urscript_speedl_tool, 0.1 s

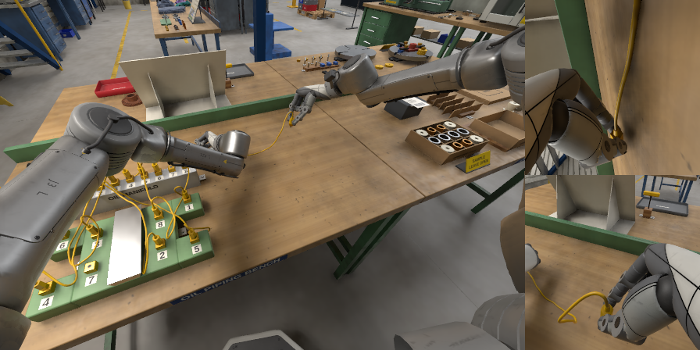R 105 381 632, -46 86 -24, -46 0 89, 2, tips 16 37 134, 19 62 136, 7 49 68, -11 47 60. L -256 516 604, -85 52 -9, 10 0 -99, 0, tips 17 -38 134, 17 -62 137, 7 -48 69, -11 -46 61. Base. Head -9 46. Camera 533, 0 72 69, 100 0 0

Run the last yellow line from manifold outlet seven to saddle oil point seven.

speedl(in_tool([0.025, -0.008, -0.006, -0.08, 0.02, 0.16]), a=5) # right
rq_move(255) # right
set_thumb([0.010, 0.000, 0.000]) # right
set_index([0.000, 0.000, 0.000]) # right
set_middle([0.000, 0.000, 0.000]) # right
set_ring([0.000, 0.000, 0.000]) # right
speedl(in_tool([-0.105, 0.047, -0.080, 0.01, 0.18, 0.15]), a=5) # left
rq_move(255) # left
set_thumb([-0.019, 0.077, 0.049]) # left
set_index([-0.020, -0.072, 0.060]) # left
set_middle([0.000, -0.004, -0.009]) # left
set_ring([0.000, 0.000, 0.000]) # left
set_base([0.000, 0.000, 0.00])
set_head([0.00, 0.00])
